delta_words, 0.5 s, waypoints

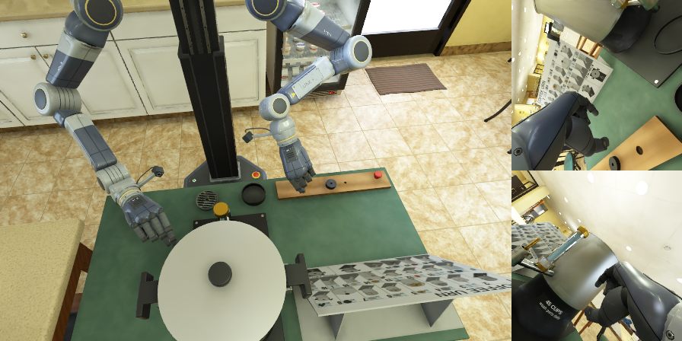R -218 621 241, 47 61 -64, 53 -77 -35, 27, tips 15 18 124, 15 76 125, 6 43 74, -10 40 66, -22 39 60. L 125 672 447, 42 90 3, -8 0 100, 29, tips 15 -16 125, 15 -78 126, 6 -44 74, -9 -40 66, -21 -39 60. Base. Camera 807, -1 81 59, 100 2 0

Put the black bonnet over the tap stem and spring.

R right 0 close 1t500500500i500500500m500500499r500500500l500501499 L right 93 down 47 away 45 ccw 35 open 1t500500500m500500500r500500500l500500500 B500500500
